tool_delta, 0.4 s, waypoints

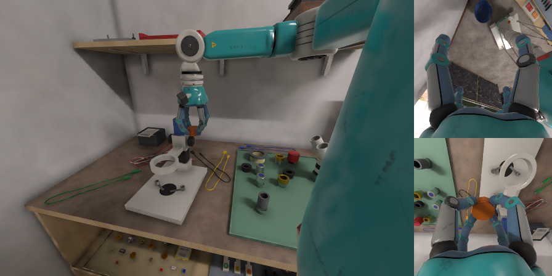R -39 164 433, 0 100 0, -57 0 82, 33, tips 0 -23 123, 24 0 123, 0 24 123, -23 0 122. L -420 -143 -153, 3 100 -3, 36 2 93, 126, tips 0 73 123, 73 0 123, 0 -73 123, -73 0 123. Base. Head -53 24. Camera 402, 0 41 91, 100 0 0

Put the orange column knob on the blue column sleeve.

R496593455499500485485t500514493i479500490m500480490r519500491 L500500500 B500500500
